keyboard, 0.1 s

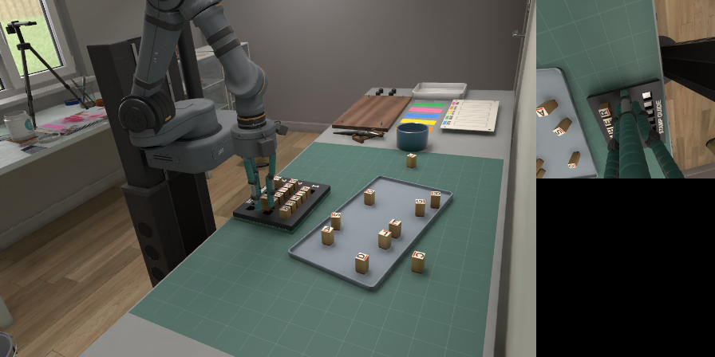R -68 484 856, 0 100 -1, -100 0 5, 24. Base. Camera 546, -5 44 90, 99 11 0

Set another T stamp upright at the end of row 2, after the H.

> f3 x10
